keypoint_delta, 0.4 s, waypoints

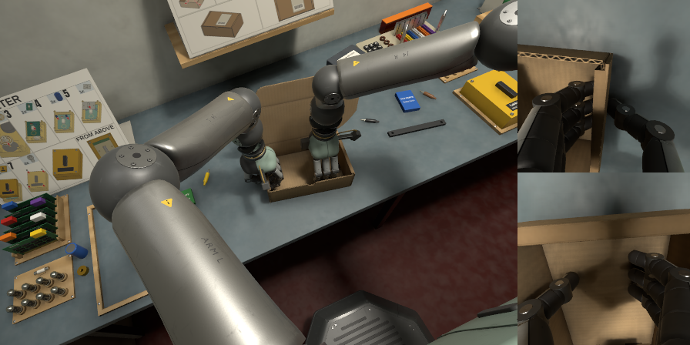R 99 743 461, 0 100 -1, 18 -1 -98, 58, tips 0 -39 145, 23 37 147, 0 37 147, -23 37 147. L -57 731 411, 11 99 1, -98 11 -17, 4, tips 0 11 143, 23 -11 145, 0 -11 145, -23 -11 145. Base. Camera 763, -9 85 51, 99 11 0

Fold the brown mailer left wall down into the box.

R501517496502499500500501509t500503500i500499501m500500501r500499501 L517506504470498496461505494t500479489i500510496m500510496r500509497
